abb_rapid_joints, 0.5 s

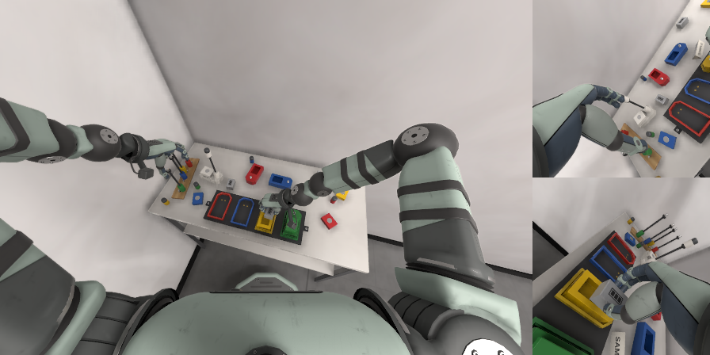R joints 104 19 37 113 4 13 -80, 404 -15 903, 0 0 -100, 35 94 0, 28, tips 13 19 104, 20 59 105, 5 59 105, -9 36 47. L joints 161 8 -26 126 -30 -7 -42, 452 271 1132, 0 1 -100, -90 43 0, 68, tips 12 1 104, 20 -79 105, 6 -79 105, -8 -34 55. Torso joints 833. Base. Head 0 56. Camera 126 1 1554, 56 0 -83, 0 -100 0
T_ROB_R: MoveAbsJ [103.6,19.2,36.6,112.7,3.6,13.3,-80.3], vmax, fine, tool0;
T_ROB_R: g_MoveTo 27.6;
T_ROB_R: Set_thumb [12.6,19.0,104.2];
T_ROB_R: Set_index [20.0,59.0,105.2];
T_ROB_R: Set_middle [5.3,59.4,104.7];
T_ROB_R: Set_ring [-9.0,36.1,46.7];
T_ROB_L: MoveAbsJ [160.8,8.2,-25.9,125.6,-29.8,-7.4,-41.5], vmax, fine, tool0;
T_ROB_L: g_MoveTo 67.7;
T_ROB_L: Set_thumb [12.4,1.0,104.2];
T_ROB_L: Set_index [20.0,-79.2,105.3];
T_ROB_L: Set_middle [5.5,-79.3,105.4];
T_ROB_L: Set_ring [-8.3,-33.9,55.1];
Set_torso [833.3];
Set_base [0.0,0.0,0.0];
Set_head [-0.1,56.0];

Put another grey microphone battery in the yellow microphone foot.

T_ROB_R: MoveAbsJ [100.2,15.5,36.7,109.4,1.7,11.3,-84.0], vmax, fine, tool0;
T_ROB_R: g_MoveTo 13.1;
T_ROB_R: Set_thumb [14.7,43.1,96.2];
T_ROB_R: Set_index [18.6,45.7,101.6];
T_ROB_R: Set_middle [4.4,48.2,100.7];
T_ROB_R: Set_ring [-8.5,35.6,47.0];
T_ROB_L: MoveAbsJ [160.8,8.3,-25.9,125.6,-29.8,-7.4,-41.6], vmax, fine, tool0;
T_ROB_L: g_MoveTo 67.3;
T_ROB_L: Set_thumb [12.3,0.7,104.3];
T_ROB_L: Set_index [20.0,-79.6,105.3];
T_ROB_L: Set_middle [5.5,-79.6,105.4];
T_ROB_L: Set_ring [-8.3,-33.9,54.9];
